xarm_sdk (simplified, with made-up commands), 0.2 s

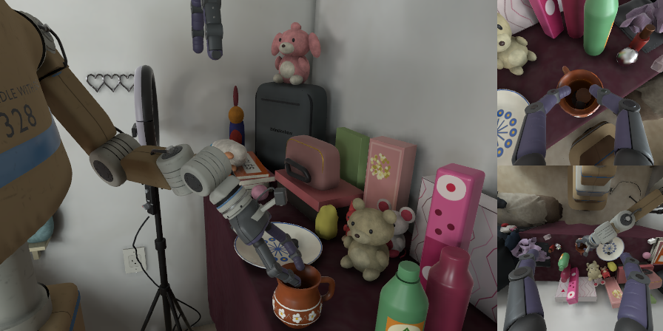R 336 -86 482, 0 0 -100, 0 100 0, 126, tips 0 -74 146, 0 74 147. L 482 -67 102, 59 -34 -73, -50 -87 0, 29, tips 0 23 146, 0 -23 147. Camera 267 -577 496, 23 91 -34, 97 -25 0
right.set_servo_cartesian([336.3, -86.0, 482.1, -180.0, -0.1, 180.0])
right.set_gripper_position(850)
right.move_thumb(0.0, -74.4, 146.1)
right.move_index(0.0, 73.6, 146.7)
left.set_servo_cartesian([482.2, -67.2, 101.9, 179.9, -43.0, -29.7])
left.set_gripper_position(195)
left.move_thumb(0.0, 22.9, 145.9)
left.move_index(0.0, -22.5, 147.0)

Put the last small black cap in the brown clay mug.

right.set_servo_cartesian([336.4, -86.1, 482.1, -180.0, 0.0, 180.0])
left.set_servo_cartesian([482.9, -65.3, 108.5, 179.9, -43.0, -29.7])
left.set_gripper_position(198)
left.move_thumb(0.0, 23.3, 145.9)
left.move_index(0.0, -22.3, 147.0)
